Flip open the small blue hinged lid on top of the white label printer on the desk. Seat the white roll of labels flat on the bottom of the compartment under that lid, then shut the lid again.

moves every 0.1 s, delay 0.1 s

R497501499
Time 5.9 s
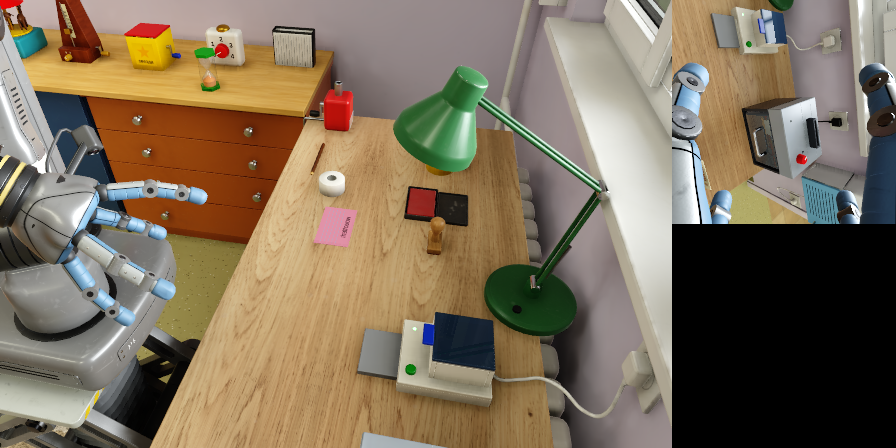C541 R456591340577563508536467413126t500427623i572500623m500572623r428500623e383549399

Ri502500499r498500499
Ri509500496r491500496
R496501498i512500494r488500494
Ri519500488r481500488
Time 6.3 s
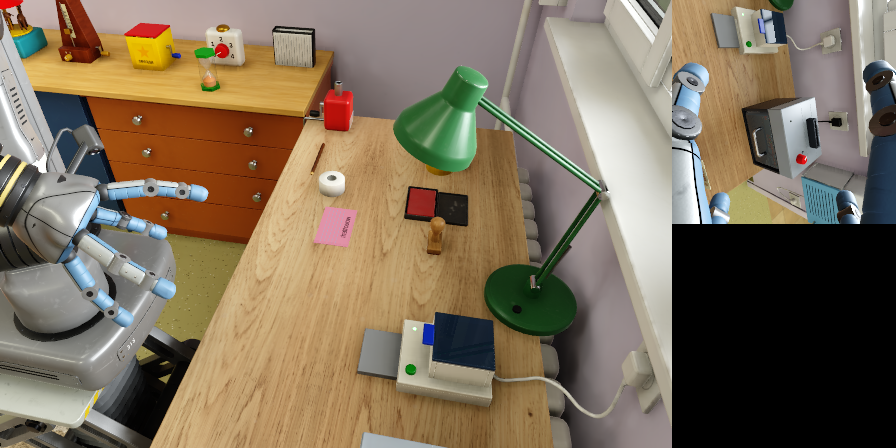C541 R456591340577563508536467413126t500427623i577500621m500572623r423500621e383550399

Ri515500490r485500490
Ri511500492r489500492
Ri507500495r493500495
hold
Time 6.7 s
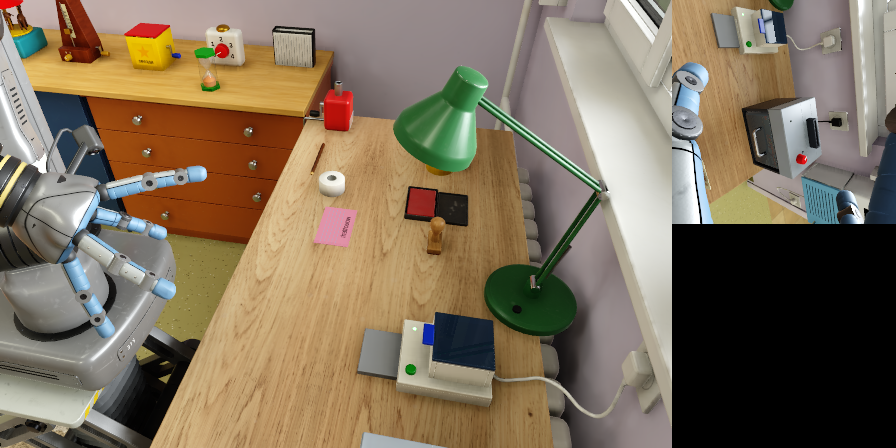C541 R456591340577563508536467413126t500427623i594500611m500572623r406500611e383550399

R496501499t500501500m500499500
R501507502499498500500t500512500m500488500
R509516507497496500500
R519527513495493501500t500511499m500490499
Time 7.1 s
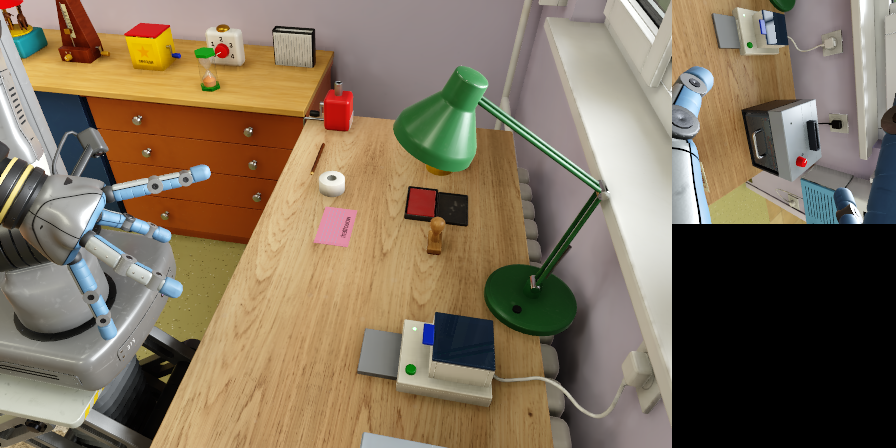C541 R458594342577564509539465415113t500437624i595500610m500563624r405500610e381549399

R527536518493491501500t500507499m500490499
R532542520491489501500t500506500m500489500
R534545522490488501500t500505500m500488500
R535545523490488501500t500506500m500488500
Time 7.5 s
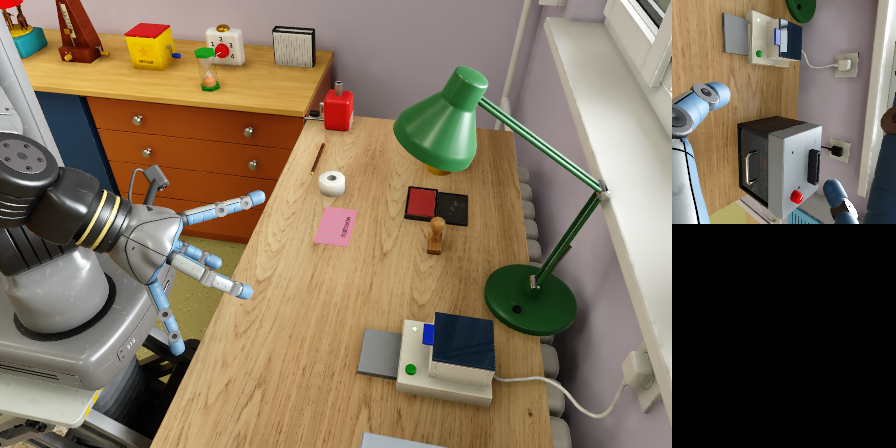C541 R471608349574566512550457425095t500444623i595500610m500553623r405500610e379548391

R535545523491488501500t500506500m500488500
R534545522491488501500t500508500m500488500
R534545521491489501500t500508500m500488500
R534544520491489501500t500508500m500488500
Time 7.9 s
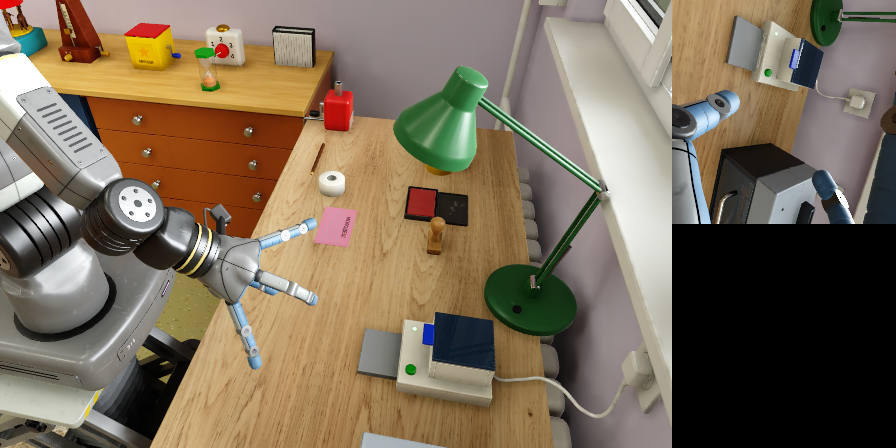C541 R487627359571569516563448442074t500452623i595500610m500539623r405500610e392545376

R534544521491488501500t500508500m500489500
R535545521491488501500t500511500m500495500
R537546521491488501500t500512500m500496500
R537546520491488501500t500512500
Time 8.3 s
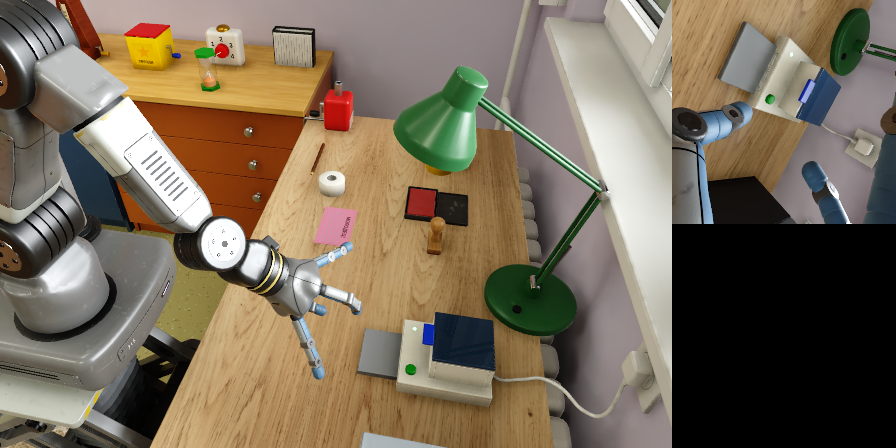C541 R503646369567572518572443461052t500463623i595500610m500529623r405500610e416550370

R537544519491488501500t500503499i501500499m500492498r499500499
R533538515492490500500t500508497i499500501m500483494r501500501
R527531510494492500500t500504499i501500499m500495498r499500499
R516520505496495499500t500508498i499500501m500493497r501500501
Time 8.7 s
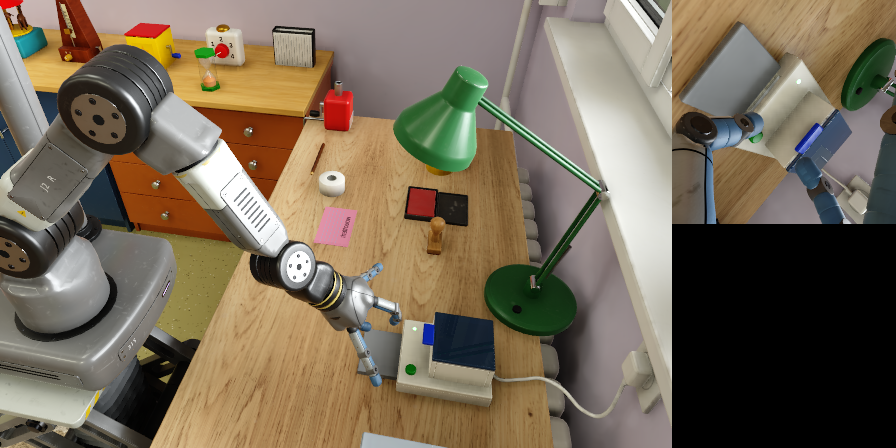C541 R520663376562576519578441481031t500473621i594500610m500518620r406500610e437563370

R504509502498498499500t500499502i502500498m500510503r498500498
hold
hold
R497503501i503500497r497500497
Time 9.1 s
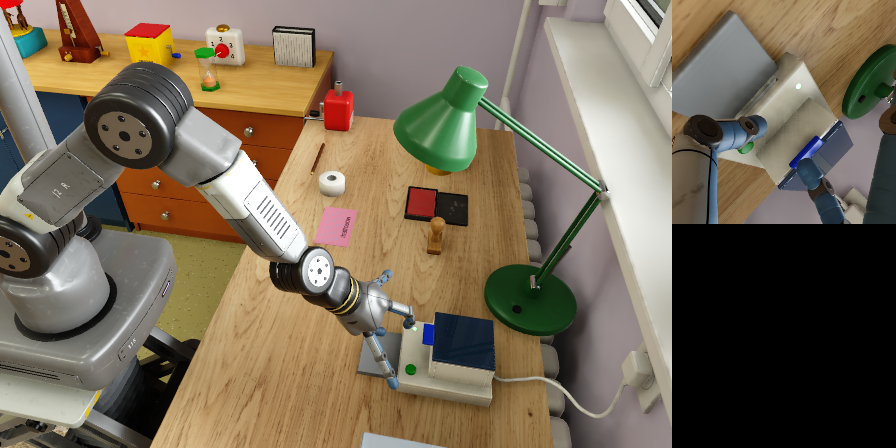C541 R524666377562576519579440485038t500474623i594500610m500525622r406500610e442568371

R506505500
R516506499
R521507498500499499500
R521507497i502500498r498500498
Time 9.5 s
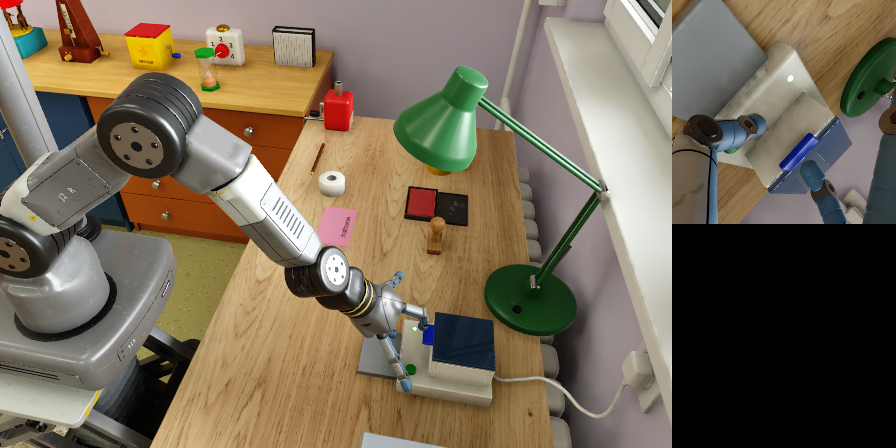C541 R530667376561576520579440485039t500474623i594500610m500527623r406500610e444571370

R519505496
R516502496i503500497r497500497
R509497497500501498500
R502493498r498500498
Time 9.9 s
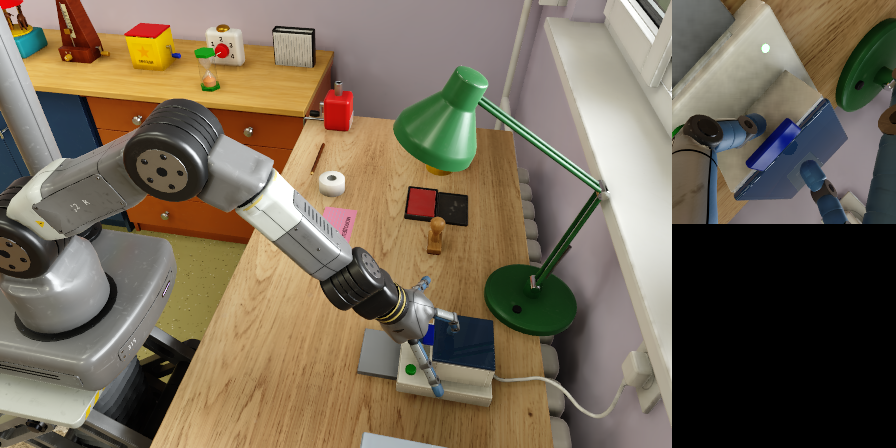C541 R541667375561577520579440486040t500474623i594500610m500527623r406500610e449578370

R497489499501501498500
R495485499501501497500
R496478499501502496500
R500470498502503495500
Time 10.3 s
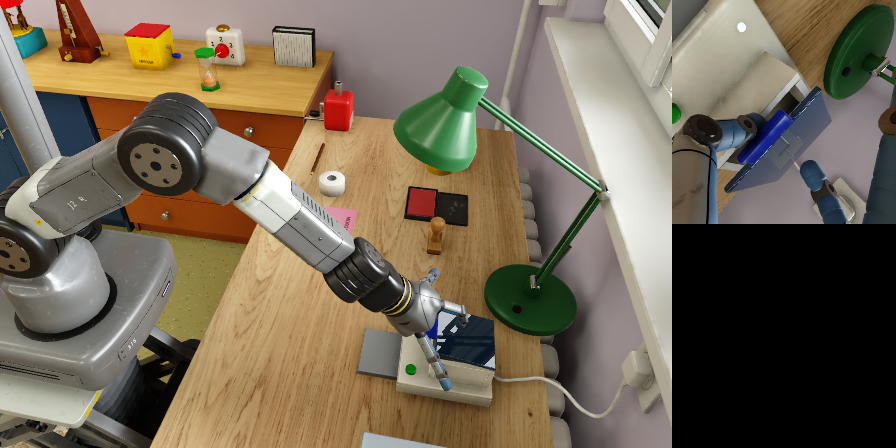C541 R542661374564575519577438484040t500473623i594500610m500527623r406500611e448576370

R507464496502503494500r498500498
R515462494502504493500
R523466493502504493500
R529472493501504493500r498500498
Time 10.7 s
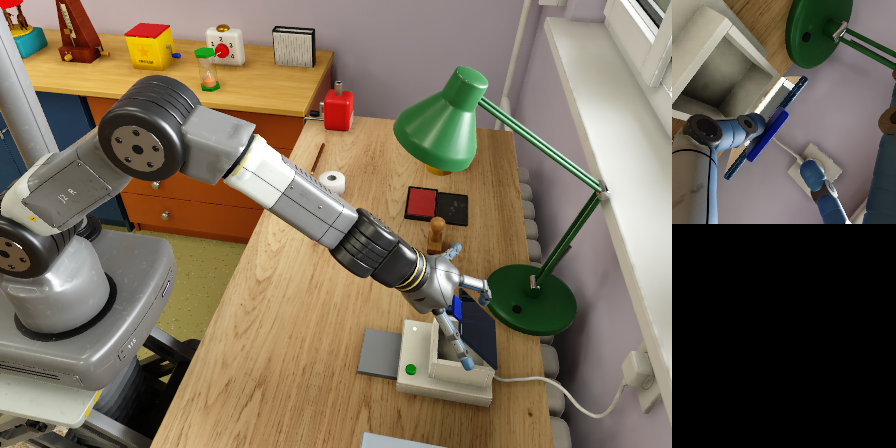C541 R550644372571568517570432478040t500473623i594500610m500527623r407500612e445571370

R532481492501504493500
R531488493502503494500
R521495494502502495500r498500498
R510500496501502497500r496500496
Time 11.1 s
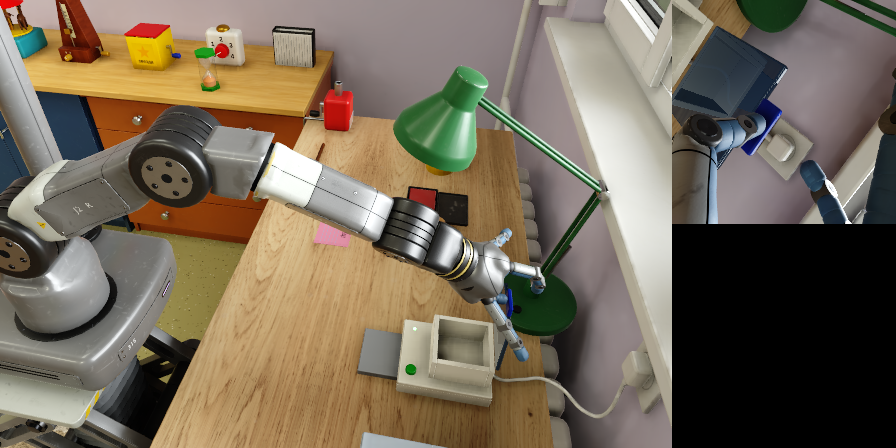C541 R567636369577562514563427473040t500473623i594500610m500527623r408500612e452582369

R500501498500501498500
R494501500
hold
hold
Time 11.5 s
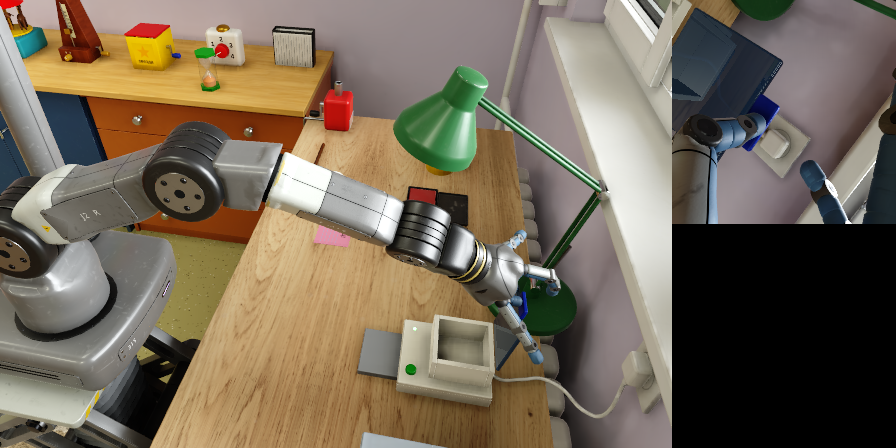C541 R569636368578561513562426472040t500473623i594500610m500527623r408500612e453585369

hold
hold
R491501500
hold
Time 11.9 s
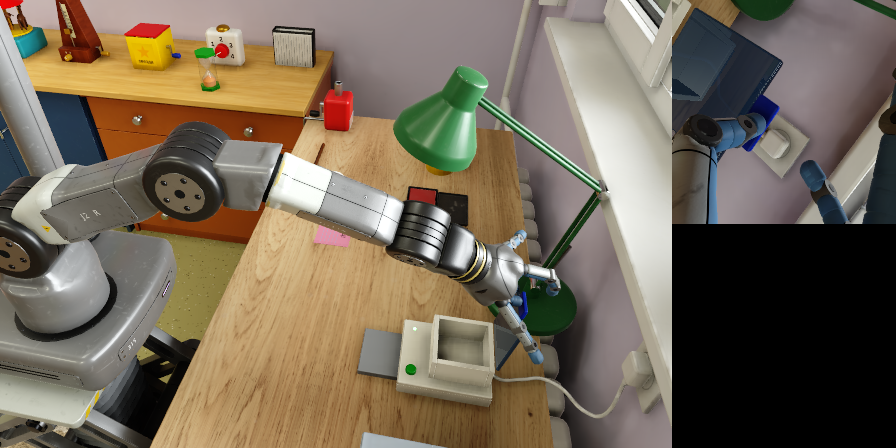C541 R569636368578561513562426472040t500473623i594500610m500527623r408500612e453585369

hold
hold
R481501504501499502500t500505500i502500498m500496501
R469502509501499506500
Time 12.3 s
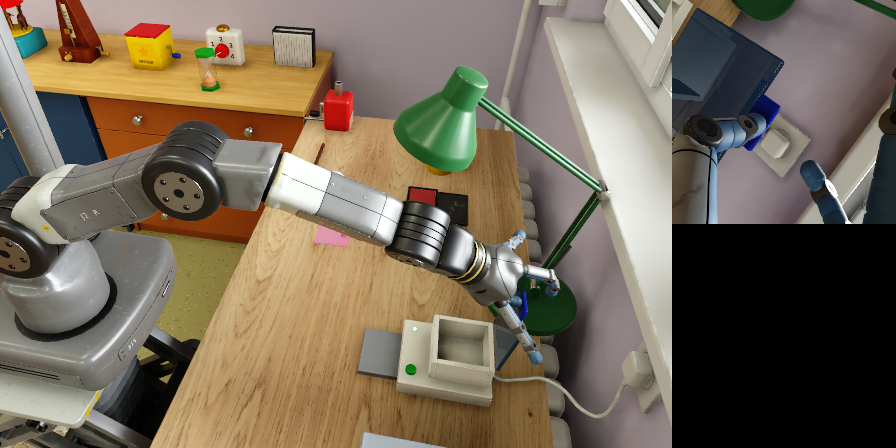C541 R568636368578561513562427472040t500473623i594500610m500527623r408500612e453584369

R459502518501497508500t500505500m500495500
R454504527501495509500t500503499i502500498m500496498
R453506535500492510500t500507497i501500499m500490496r497500498
R456508541498489510500t500501500i502500498m500499500r496500496
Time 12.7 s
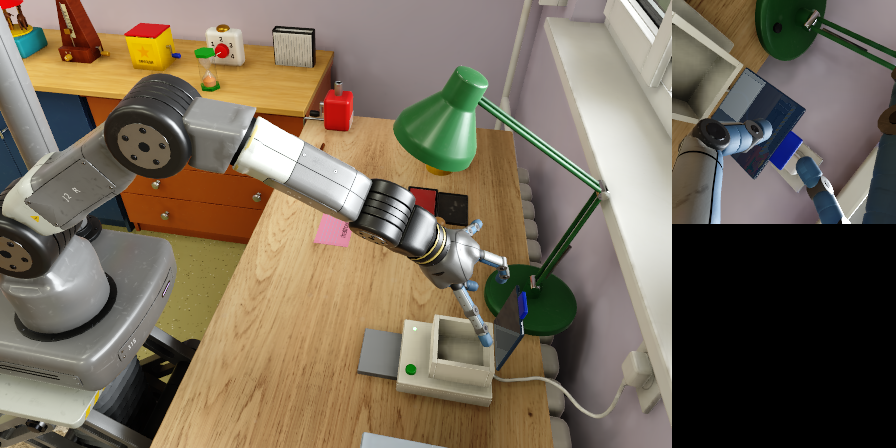C541 R551637377569570517572435475028t500479623i594500611m500521623r408500612e445572372

R460509545496486509500t500499501r497500497
R463509547495485508500i502500498m500503502r497500497
R465510549495484507500
R467510550495482506500r499500499
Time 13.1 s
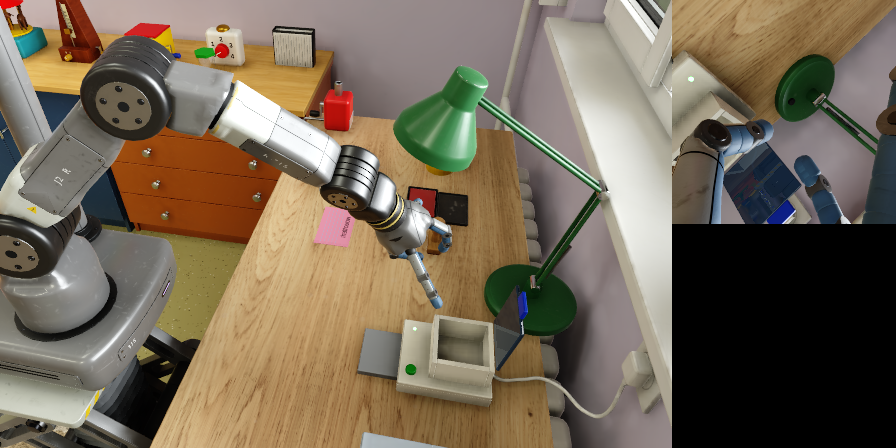C541 R535641397555580524583444495027t500480623i593500612m500520623r405500609e438564379

R470511550494481505500i502500498
R472512551494481504500
R473512552494482504500i502500498
R473512552494481503500i505500496
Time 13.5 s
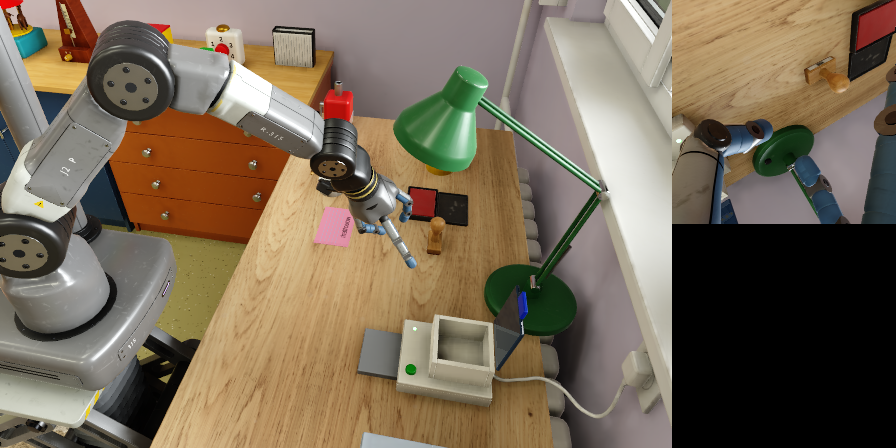C541 R521647423540587530583452527028t500480623i591500613m500521623r404500608e436563389

R475513552494481502500
R476513553494481501500
R476514554494481500500
R477515553494481498500
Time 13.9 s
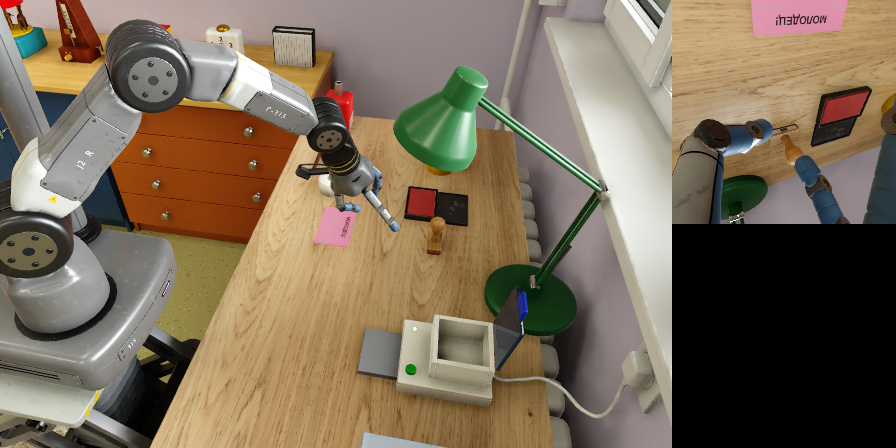C541 R510653446530590531572457555028t500480623i595500609m500521623r404500608e436568401

R478516553494482497500
R479516553495482497500
R479518552496483497500
R480519551496484496500
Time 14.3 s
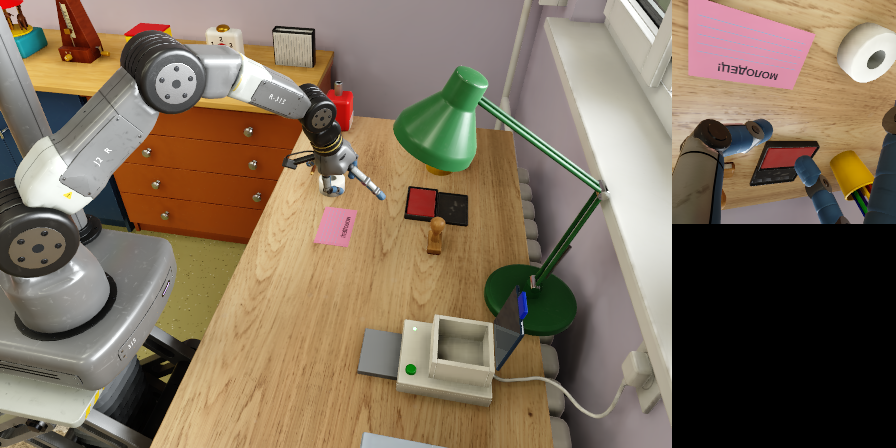C541 R502660470525592531552460576028t500480623i596500609m500521623r404500608e436577414

R481522549496485495500
R483524544497486494500
R487524532498490495500
R490521519498494497500
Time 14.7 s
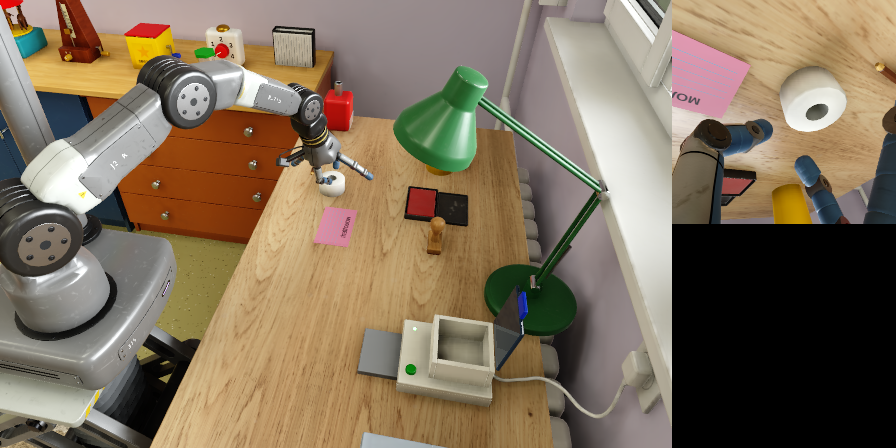C541 R495670489526592531533462586028t500480623i596500609m500521623r404500608e434591425

R494513508499497498500
hold
hold
R497499497500500500500
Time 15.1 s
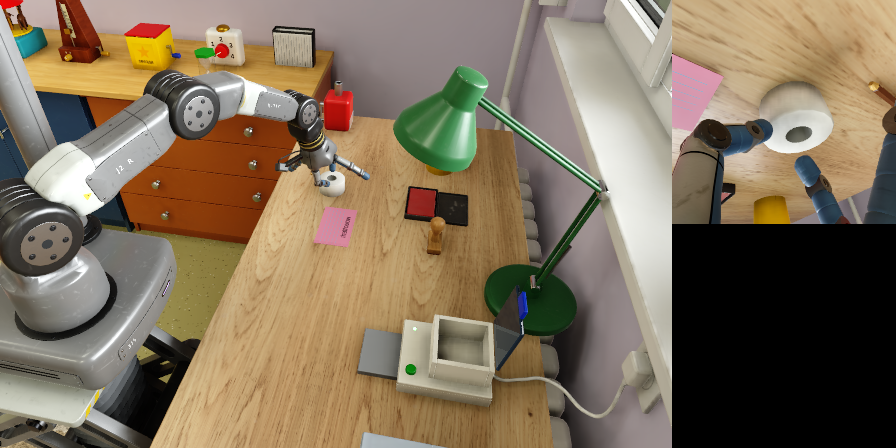C541 R494674492526591531529462588028t500480623i596500609m500521623r404500608e434595427

hold
hold
hold
hold
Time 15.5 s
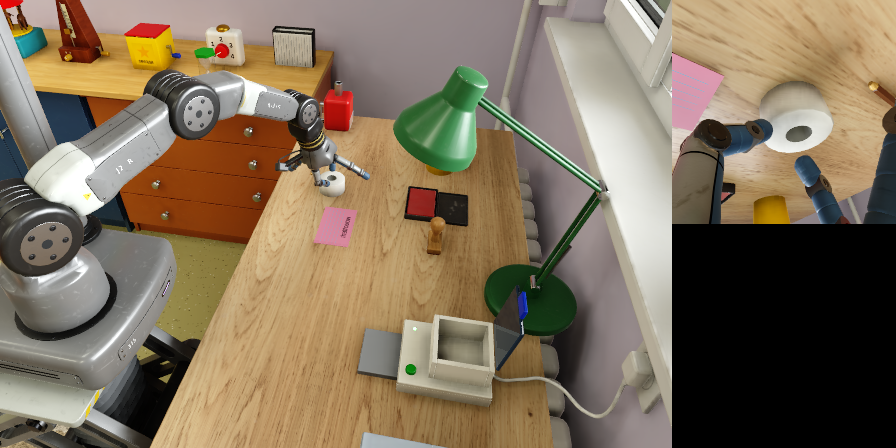C541 R494673492526592531529462588028t500480623i596500609m500521623r404500608e434595427

hold
R498500497
hold
hold
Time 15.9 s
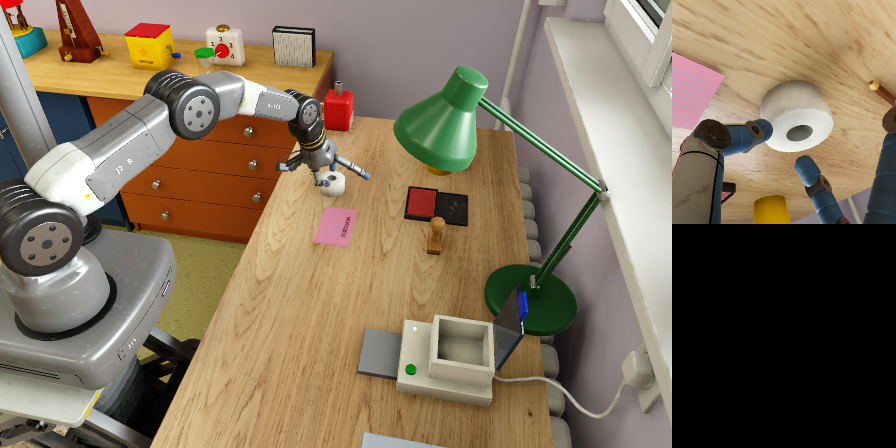C541 R495673492526592531529462588028t500480623i596500609m500521623r404500608e434595427

hold
R495507498500500501500
R495514499
R495516499
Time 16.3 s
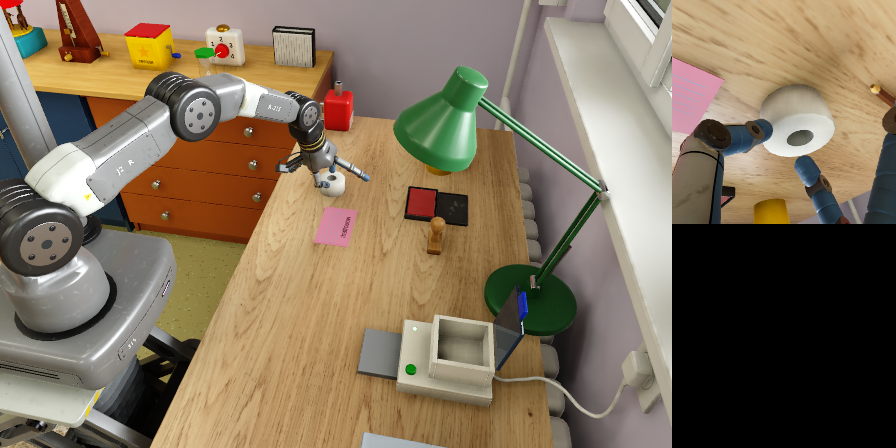C541 R494675492525592531530463588028t500480623i596500609m500521623r404500608e435596427

R496513498
R496511497
R496509497
R491505494496498500500
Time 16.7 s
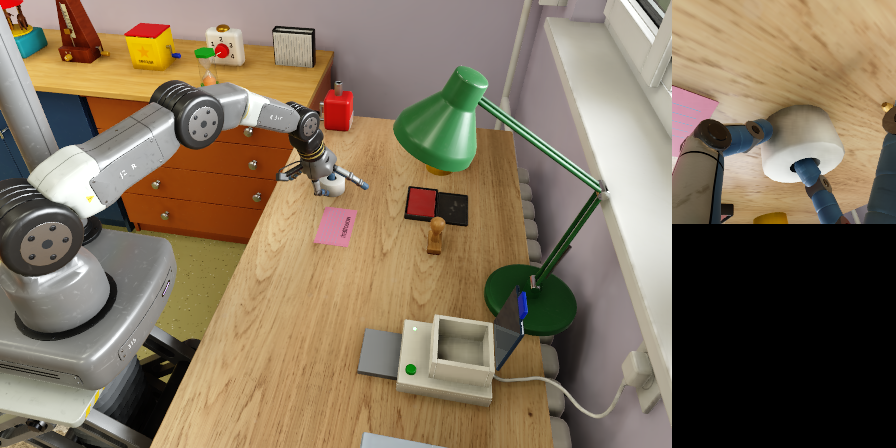C541 R494681492525592531530463588028t500480623i596500609m500521623r404500608e435600428

R485500491491496501500
R482497488488495501500
R482496487487494501500
R485496486488494501500
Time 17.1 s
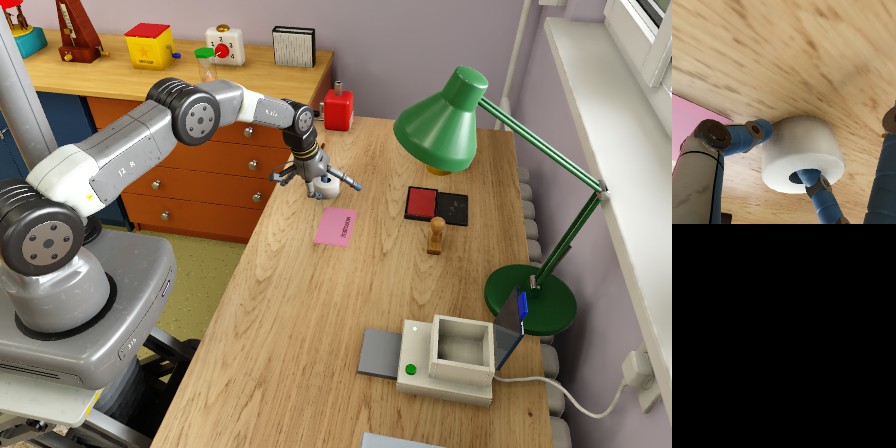C541 R489681489522596519524475594028t500480623i596500609m500521623r404500608e434599429

R488497486489495500500
hold
R496499497498500500500
hold
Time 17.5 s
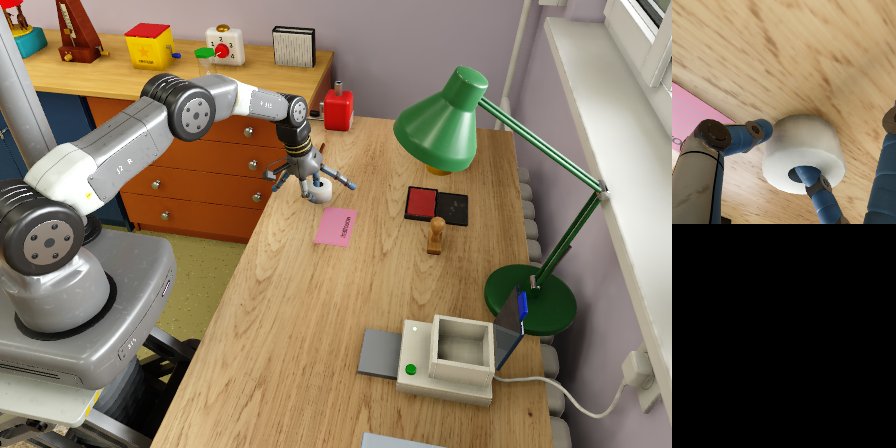C541 R486680485521597509519487597028t500480623i596500609m500521623r404500608e432598430

hold
R500500498500500500500t500505500m500495500
R501500498
R500500497t500505500m500494500
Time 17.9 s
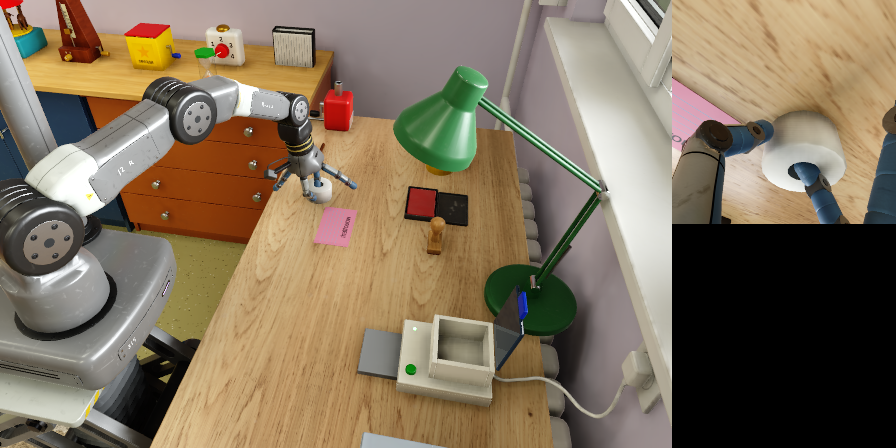C541 R487680486521597508519488597024t500482623i596500609m500519623r404500608e432599430

Rt500505500m500494500
Rt500505500m500494500
Rt500502499m500496498
Rt500506496i499500501m500490494r502500502
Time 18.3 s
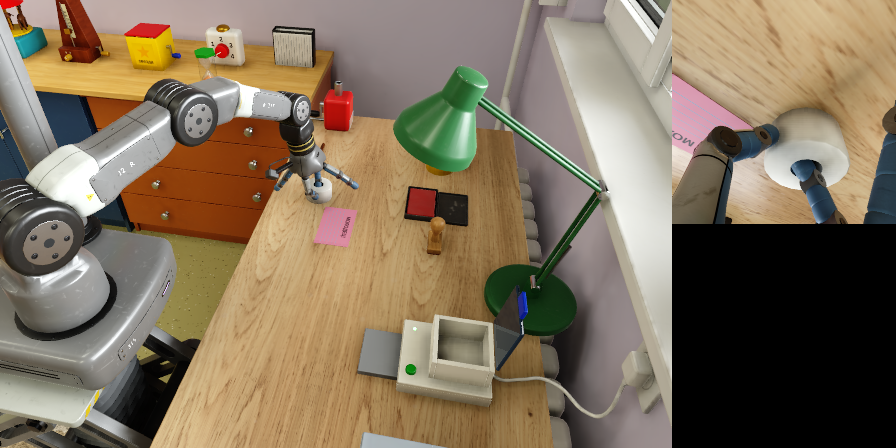C541 R487680485521597508519488597016t500486624i596500609m500515625r404500608e432600430

R497499497t500510494i496500503m500484491r504500503
R497487495t500512493i494500505m500483490r505500504
R498475491500501499500i494500504r505500504
R504469476500503499500i495500504r505500504
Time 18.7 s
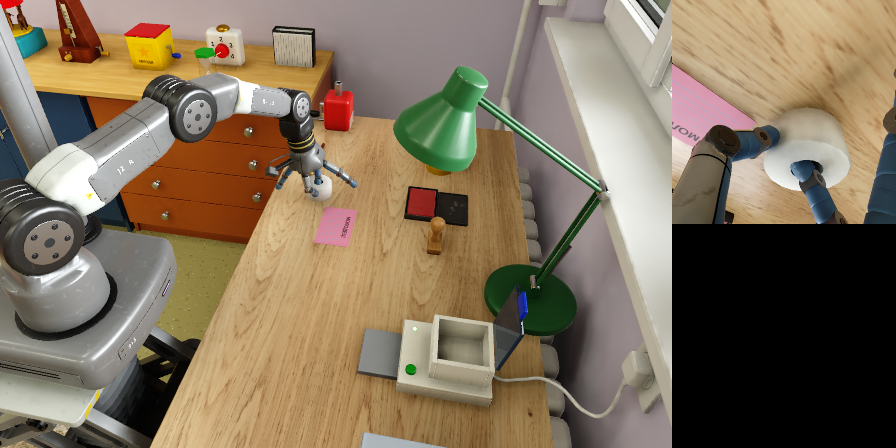C541 R487676485521597508519488597014t500487623i591500613m500514623r408500611e432598430

R509469459499505499500i494500504m500484491r505500504
R513473448498506498500i494500504r506500504
R514479444498508497500i494500504r506500504
R515485442498508498500i494500503r506500503
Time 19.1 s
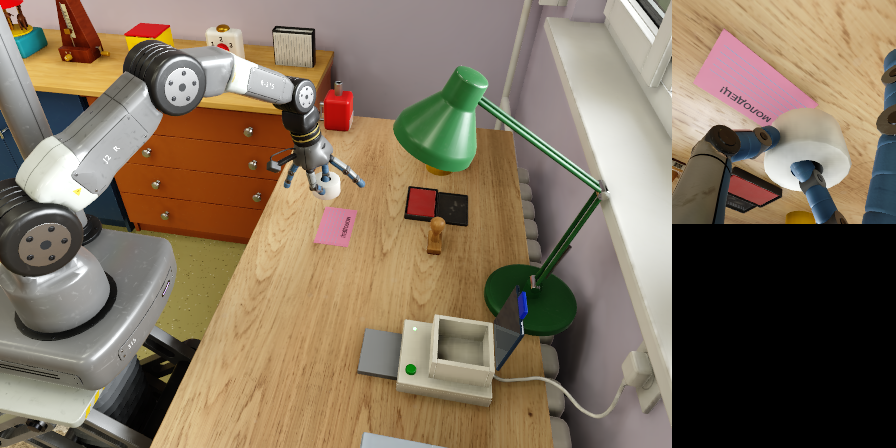C541 R493664467524597505526488596014t500487623i585500617m500514623r414500616e432581421

R516488441498508498500i495500503r506500503
R517489442498508497500r506500503
R518491442498509497500i496500502
R519493442498509498500i498500501r504500502
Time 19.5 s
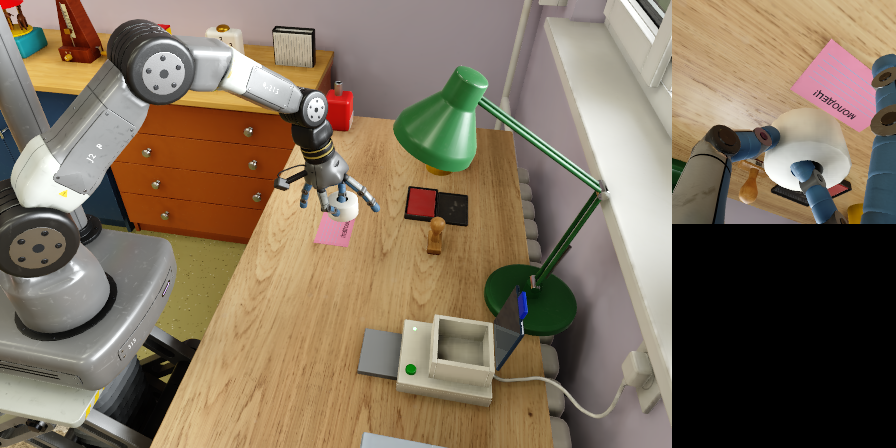C541 R503658438528596499539489591014t500487623i579500621m500514623r421500620e434568406

R520493442498508498500
R521494443498508497500i499500500r503500502
R522495443498508497500
R523497444497508498500
